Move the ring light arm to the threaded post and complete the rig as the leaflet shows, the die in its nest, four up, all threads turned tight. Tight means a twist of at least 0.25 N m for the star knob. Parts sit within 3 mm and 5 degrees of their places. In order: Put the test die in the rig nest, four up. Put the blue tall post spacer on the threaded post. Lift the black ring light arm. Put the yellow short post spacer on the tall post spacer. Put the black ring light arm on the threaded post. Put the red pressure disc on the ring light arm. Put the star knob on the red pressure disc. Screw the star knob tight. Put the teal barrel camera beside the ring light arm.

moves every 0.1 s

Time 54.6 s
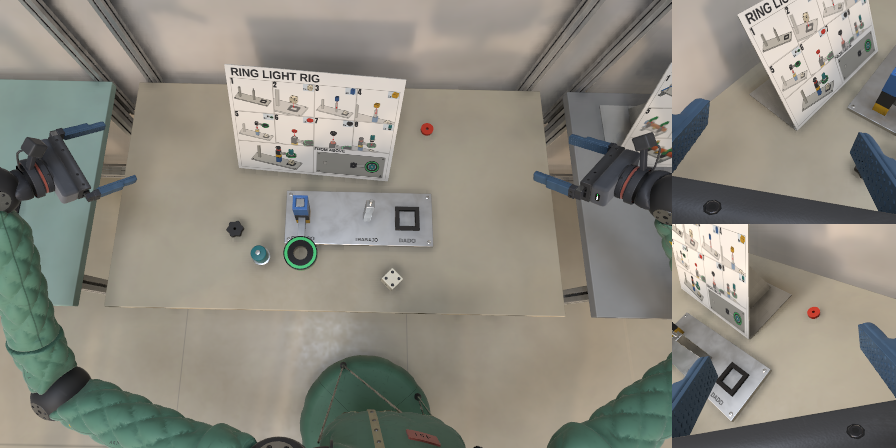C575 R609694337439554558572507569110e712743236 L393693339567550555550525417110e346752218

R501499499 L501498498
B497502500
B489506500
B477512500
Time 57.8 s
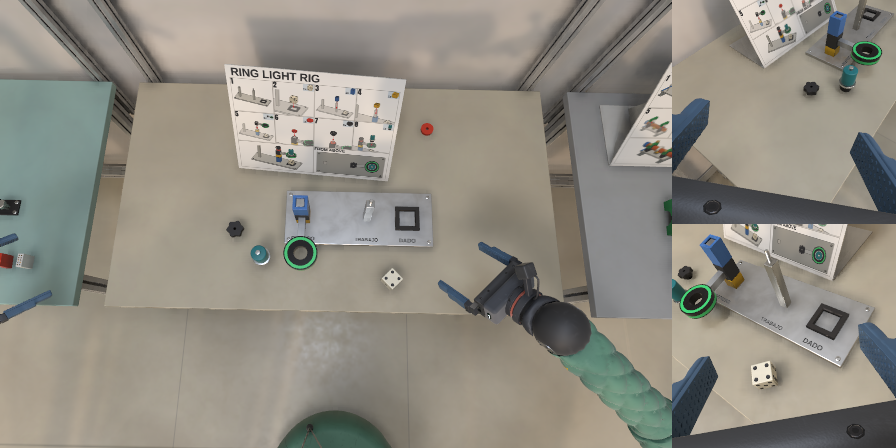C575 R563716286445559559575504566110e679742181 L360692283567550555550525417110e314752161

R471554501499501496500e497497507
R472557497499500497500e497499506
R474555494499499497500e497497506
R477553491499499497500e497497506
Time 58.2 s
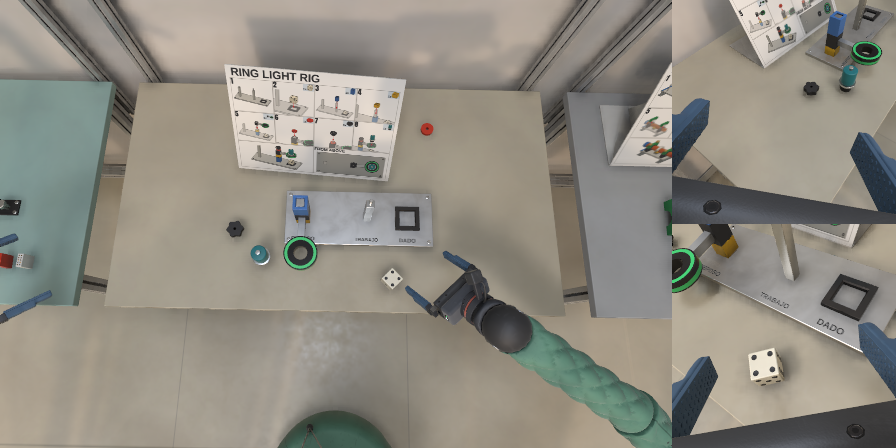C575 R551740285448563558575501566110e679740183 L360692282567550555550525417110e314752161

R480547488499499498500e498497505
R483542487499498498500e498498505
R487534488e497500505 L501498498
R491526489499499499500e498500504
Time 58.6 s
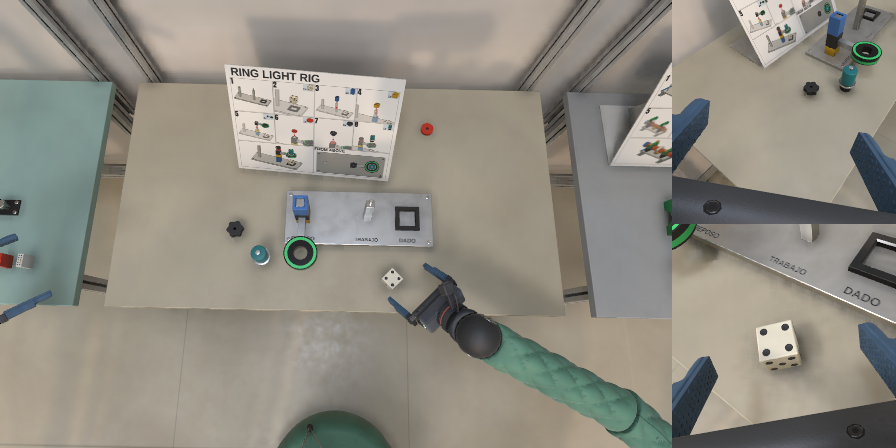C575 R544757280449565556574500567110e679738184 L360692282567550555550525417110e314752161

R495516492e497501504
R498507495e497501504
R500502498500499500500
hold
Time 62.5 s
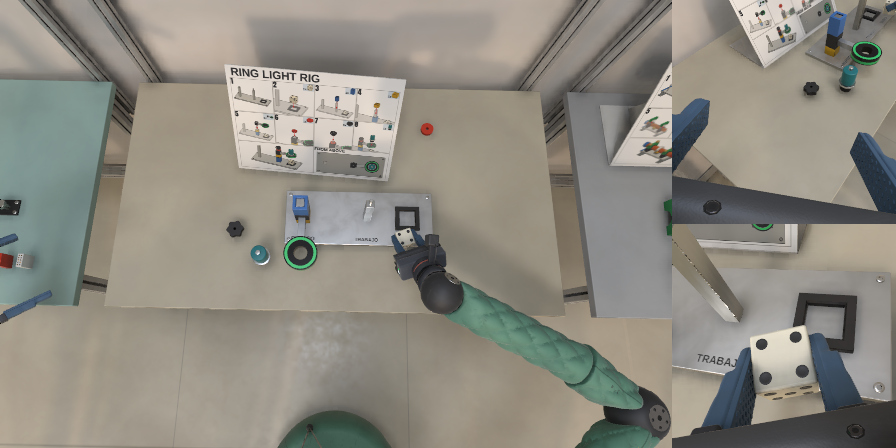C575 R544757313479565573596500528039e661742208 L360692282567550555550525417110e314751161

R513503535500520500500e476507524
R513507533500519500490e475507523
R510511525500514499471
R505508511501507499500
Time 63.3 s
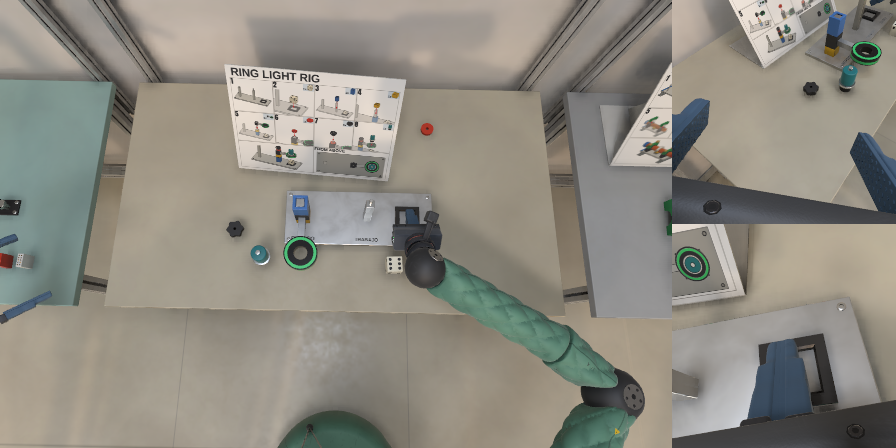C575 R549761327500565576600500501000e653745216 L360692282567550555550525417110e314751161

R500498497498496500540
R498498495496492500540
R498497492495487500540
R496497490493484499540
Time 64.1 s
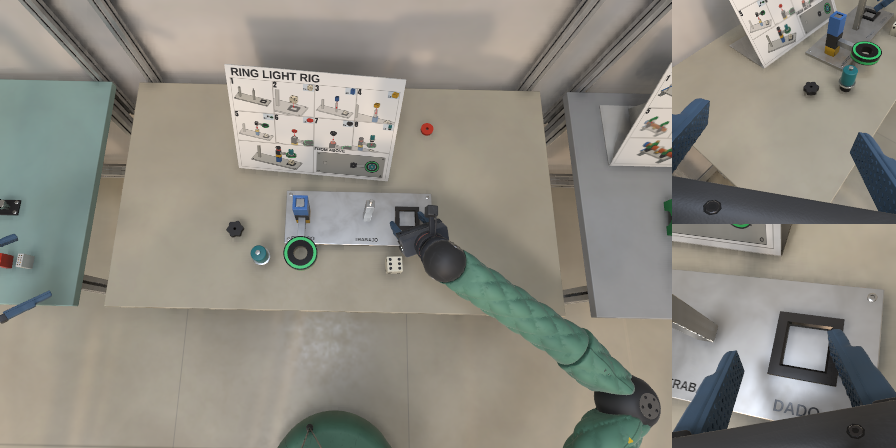C575 R546760321477577560593499536066e657739213 L360692282567550555550525417110e314751161

R497496489492482497500
R497496488493482497500
R498496488493482496500
R498497488493482495500e494491508
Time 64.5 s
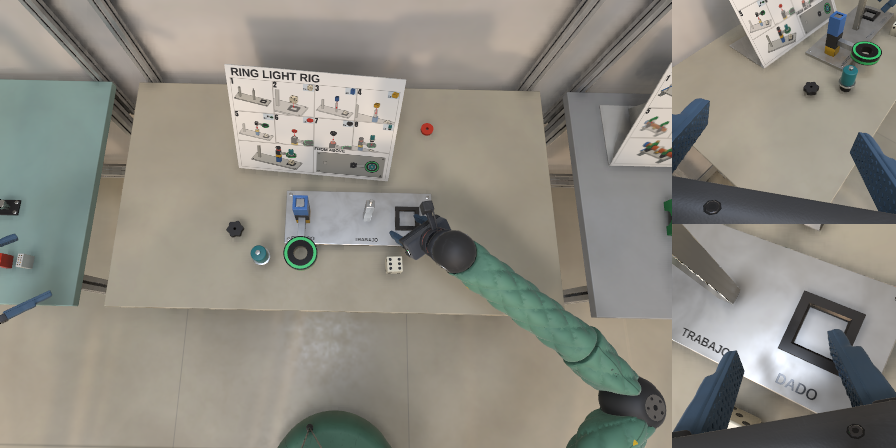C575 R544759317468584544581500559066e657737213 L360692282567550555550525417110e314751161

R498496488494482494500
R499496488494482494500
R499496489494482494500
R500497489495482494500
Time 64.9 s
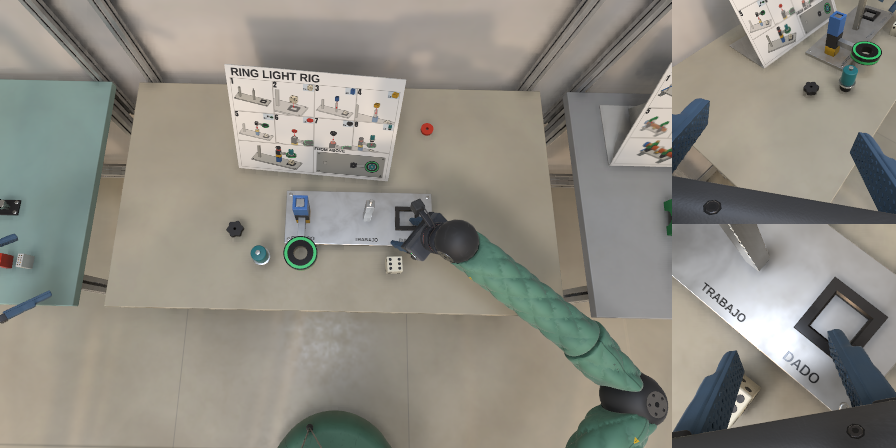C575 R543758313466590527562500578066e656733216 L360692282567550555550525417110e314752161

R500497489496482494500
R500497488496482493500
R500497489496482492500
R500498489496482492500 L501498498
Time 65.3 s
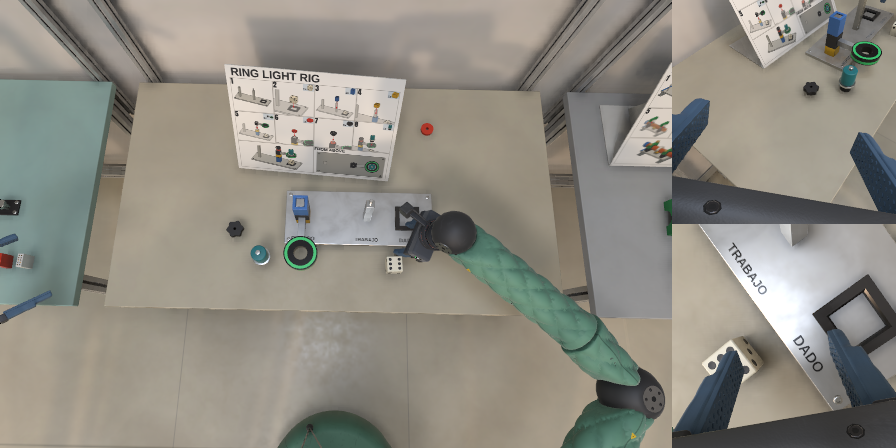C575 R543757308470594513539500592066e653730219 L360692282567550555550525417110e314751161

R500499489497482492500
R501499489498482492500
R501499490499482492500
R501499490499482492500
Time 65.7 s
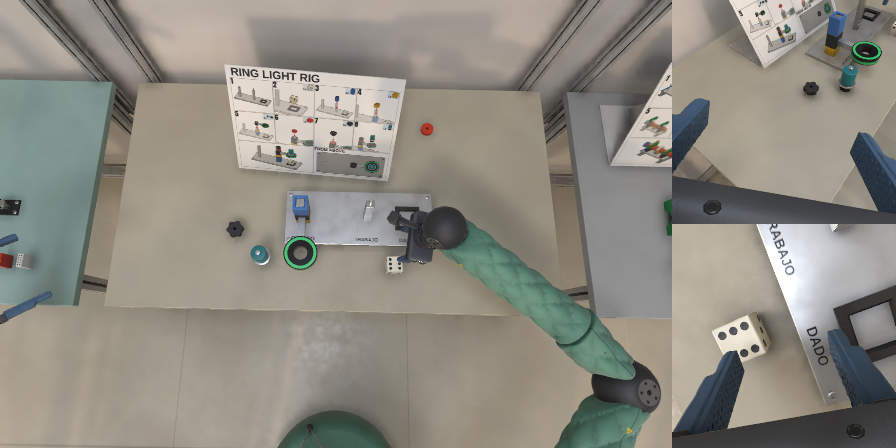C575 R543757304479598503514500599066e649727222 L360692282567550555550525417110e314751161

R501499490499482492500
R501499491500483492500
R501499491501482491500
R501499491501482491500
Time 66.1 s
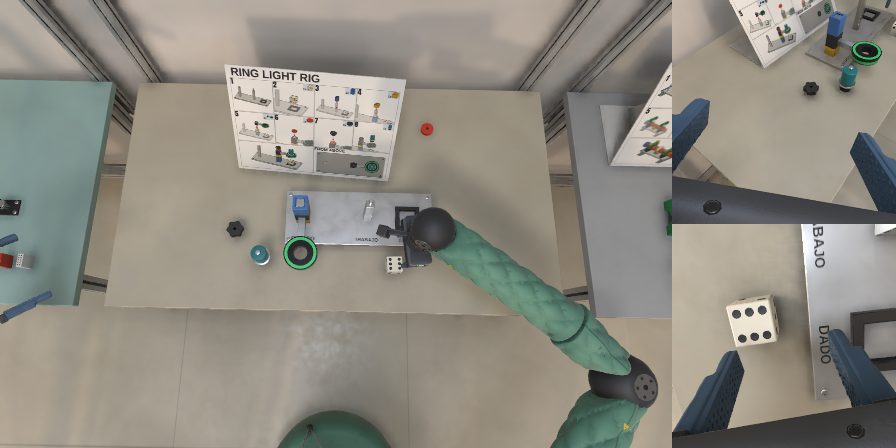C575 R543758301490600499488500599066e647725225 L360692282567550555550525417110e314751161

R501499491501482492500
R502498492502482493500
R501499492503482492500
R501499492503482492500e494491505
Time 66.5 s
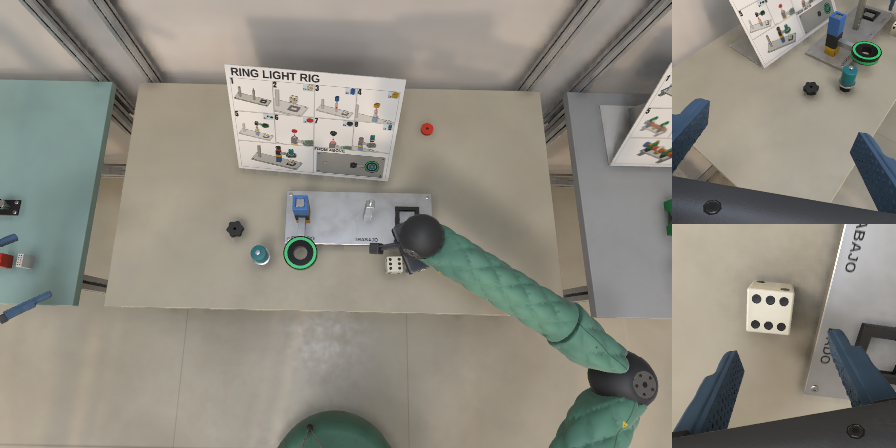C575 R543758298502600501463500593066e645722226 L361692282567550555550525417110e314751161

R500498492504482493500
R501497493504483493500
R501499492505483493500
R500499493505482494500
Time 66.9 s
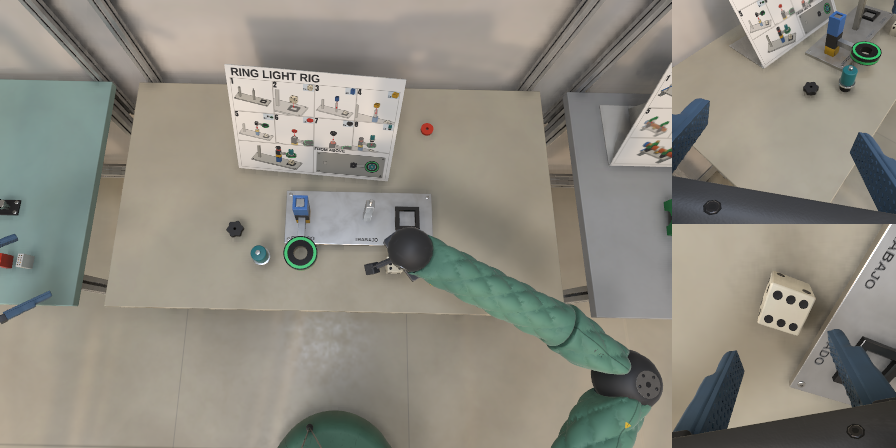C575 R543757295512599508440500580066e645718226 L360692282567550555550525417110e314751161

R500499493506482494500
R500498494506482494500
R499499493506482495500
R499500493506482496500
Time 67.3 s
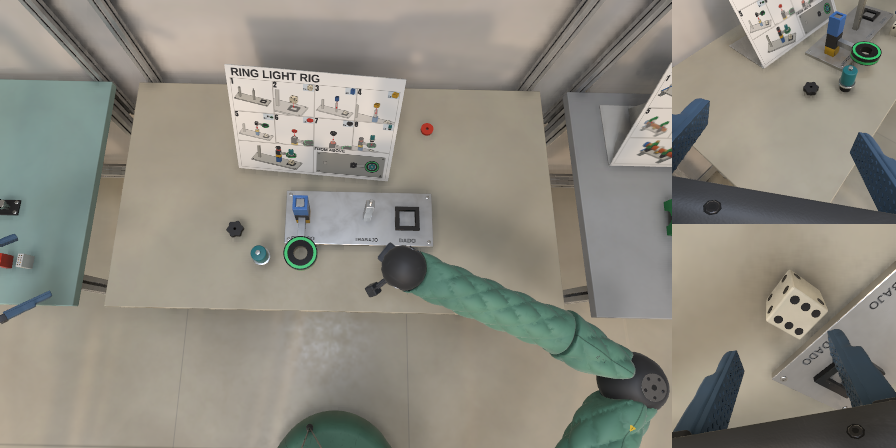C575 R542757293516597520421500561066e646716225 L360692282567550555550525417110e314751161

R499501494507482496500
R499501494507482496500
R498501494507483496500
R498501494508482497500
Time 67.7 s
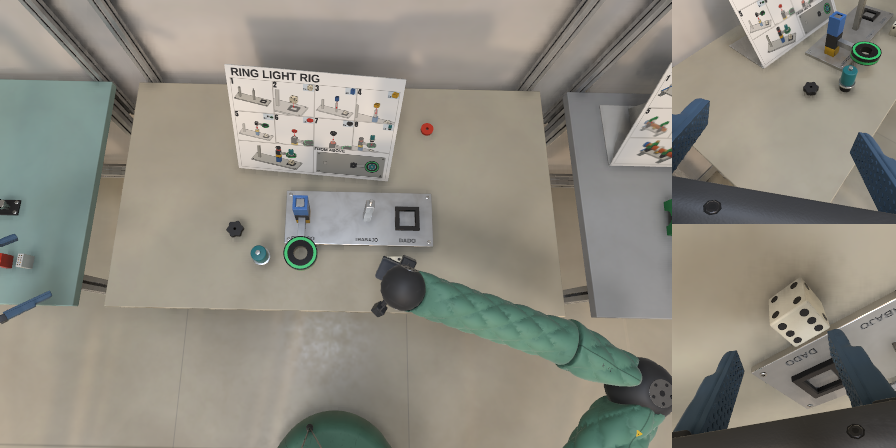C575 R541758290515593534408501539066e649716222 L361692282567550555550525417110e314751161

R498501494508482498500
R498501493508482498500
R497500493508482499500
R498500494508484500500
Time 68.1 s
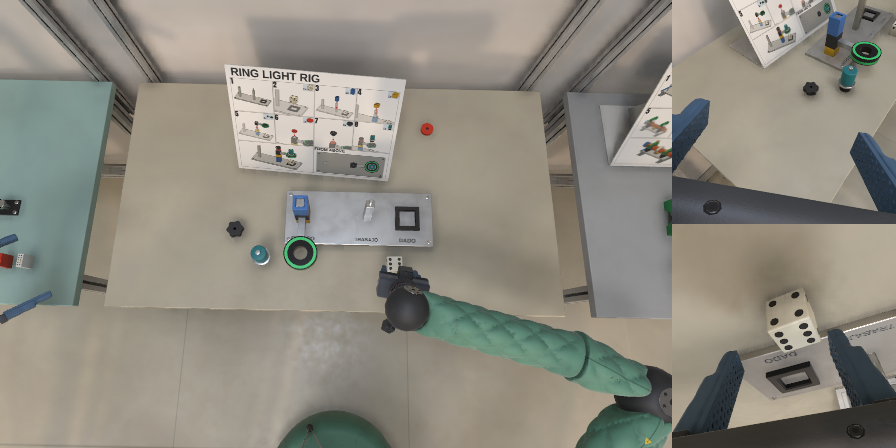C575 R540759288507588547401500514066e654717218 L360692282567550555550525417110e314751161

R499500496505490500500
R500500498502496500500
hold
hold
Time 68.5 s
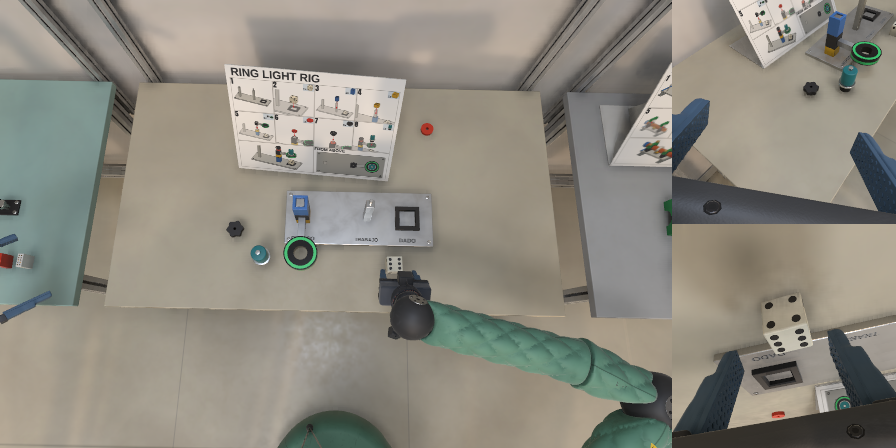C575 R539760287502586552400500504066e657718216 L360692282567550555550525417110e314751161

hold
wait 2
R502499499
hold
hold
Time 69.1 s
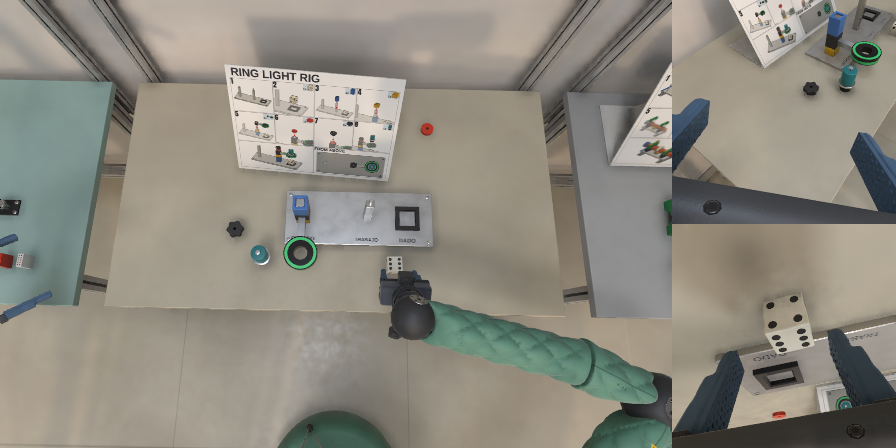C575 R540760287502586552400500504066e657718215 L360692282567550555550525417110e314751161

hold
R500499497502496500500
R499499496503493500500
R500499497503494500500
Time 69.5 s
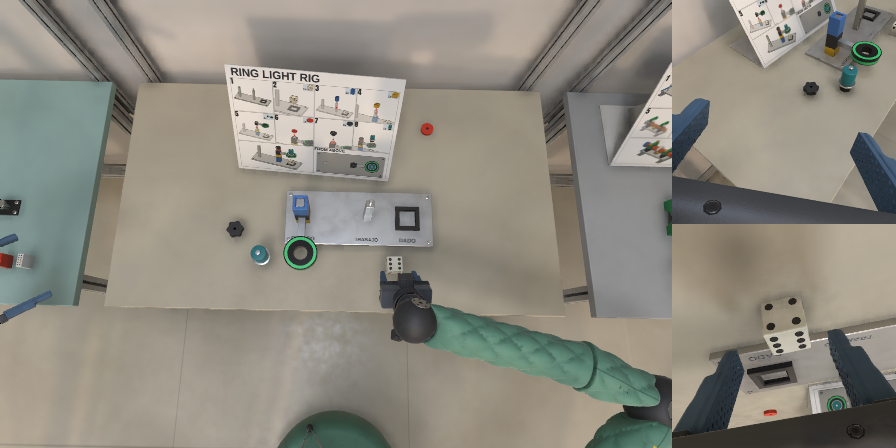C575 R539760287499584554400500498066e658718214 L361692282567550555550525417110e314751161

hold
hold
hold
hold
R500508504
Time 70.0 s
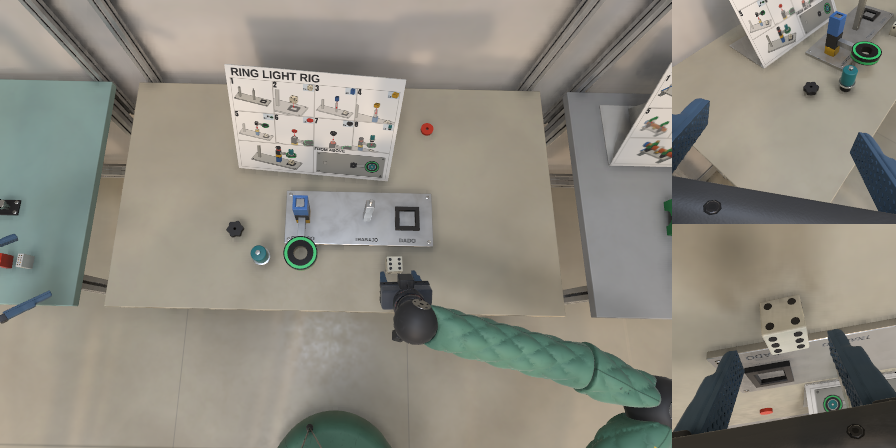C575 R539760287499584555400500497066e659718214 L360692282567550555550525417110e314751161

R500518509
R500524512e492512507
R500524512500501501500e492510507
R500520511
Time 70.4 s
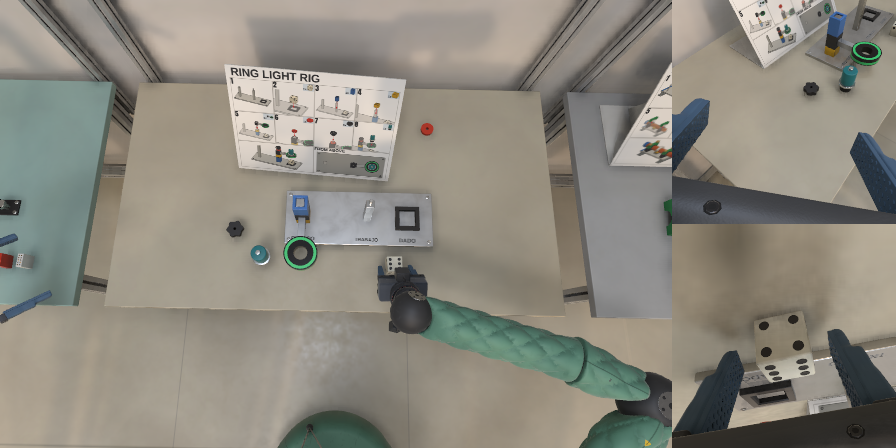C575 R539770292499584554400500498066e657722215 L361692282567550555550525417110e314751161

R500517509
R500508506
hold
hold
R501498498500500500460
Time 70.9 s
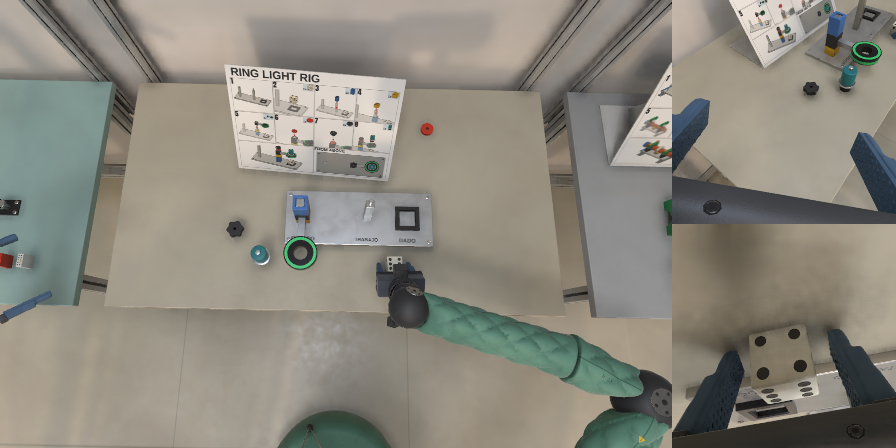C575 R539774294499584554400500498066e656724216 L360692282567550555550525417110e314751161

R501499499500500500460
R501499499500500500460
R501499499500500500460
R501498499500500500490
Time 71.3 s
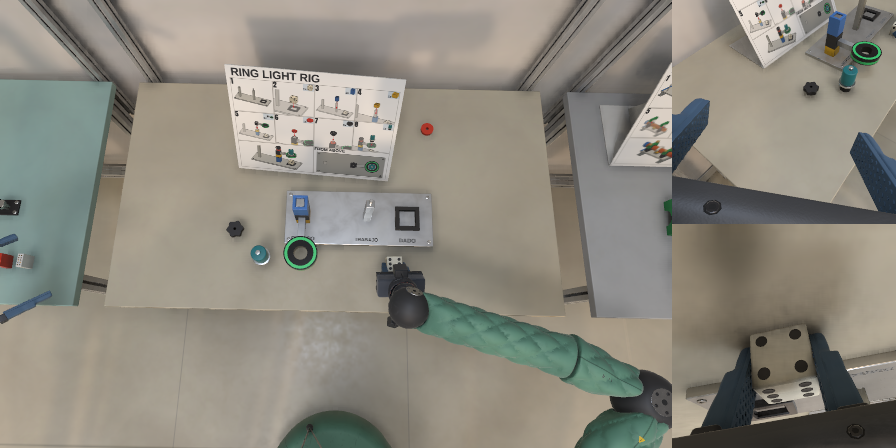C575 R539774294499584554400500498040e656724216 L360692282567550555550525417110e314751161

R501498499500500500490
R501497499500500500490
R501488499
R501478499
R501469498497504500500
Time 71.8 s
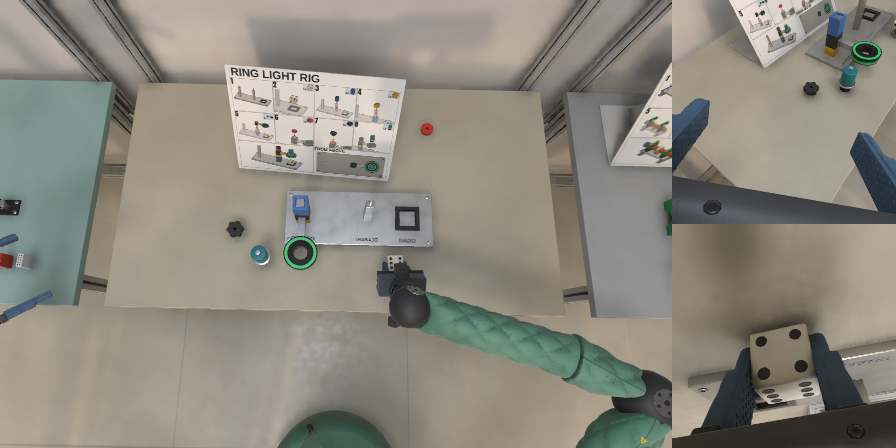C575 R539770294499584554400500498039e656722216 L360692282567550555550525417110e314751161

R502466497493509500500
R502474497490513500500
R502486497489514501500
R502494496488515502500
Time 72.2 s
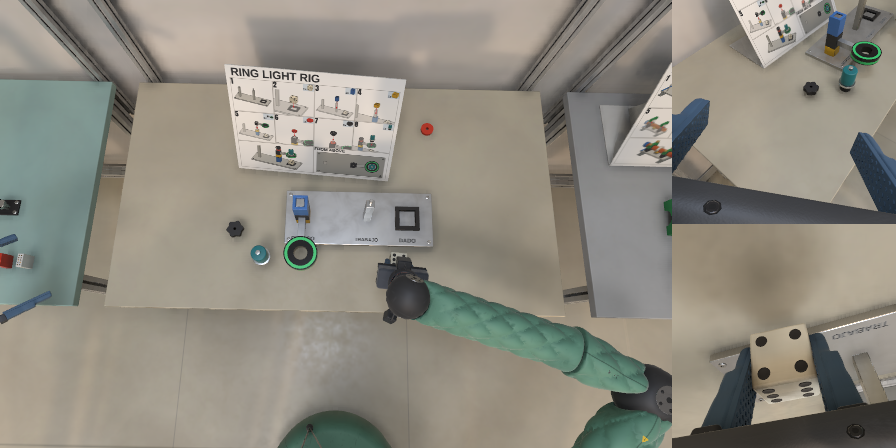C575 R539760293506590543401500514039e652717220 L360692282567550555550525417110e314751161

R502494496488515503500
R501493496489515503500
R501493496489515503500
R501494496489515504500
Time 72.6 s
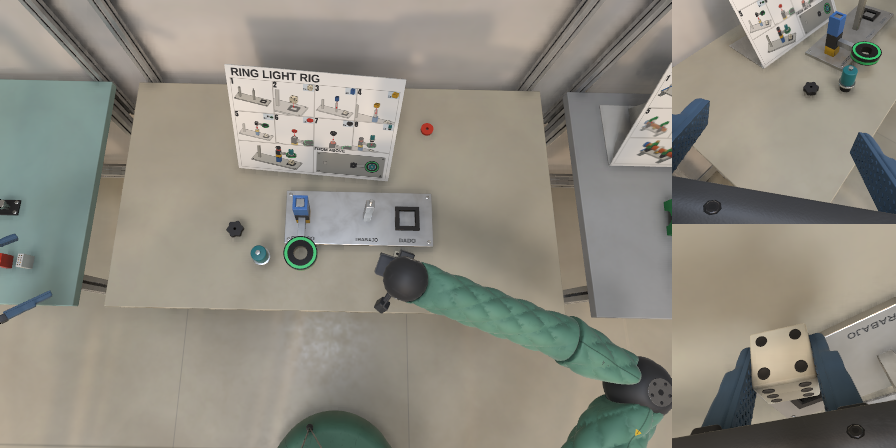C575 R540758292509596528406500533039e648716224 L361692282567550555550525417110e314751161

R500494496489515505500
R500493496489515506500
R500493496490515506500
R500493496491515506500
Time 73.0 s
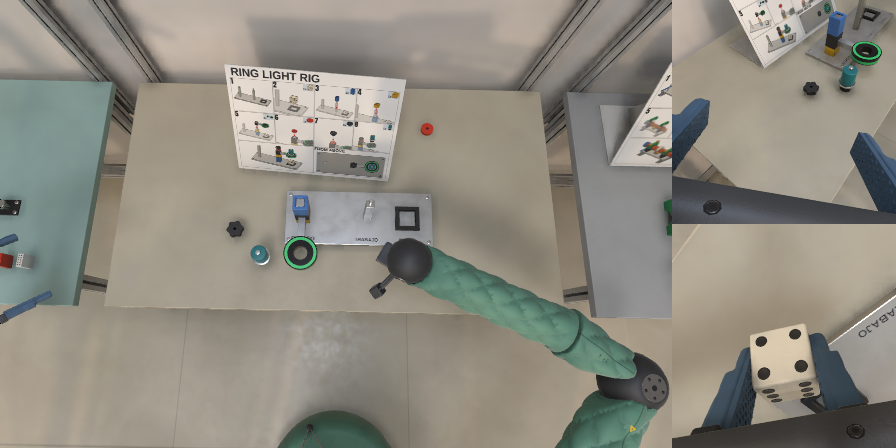C575 R539756291505600508417500555039e646717225 L360692282567550555550525417110e314751161

R500493496491515507500
R499493496491515508500
R499492497491514508500
R499493497491515509500e500504500
